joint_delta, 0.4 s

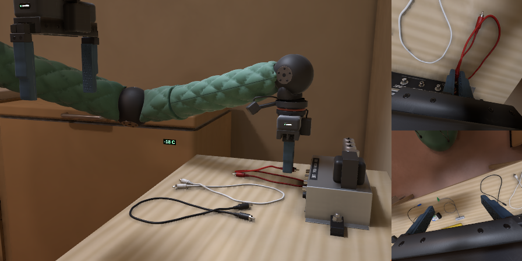R joints 96 19 -82 109 -82 97 -89, 632 111 247, 0 0 -100, 0 100 0, 110. L joints 54 51 -39 79 63 -105 21, 869 557 44, 0 0 -100, -12 99 0, 10. Torso joints 563. Camera 1046 -325 297, -41 89 -19, 91 42 1

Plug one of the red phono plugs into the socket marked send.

L508493497481492505490490
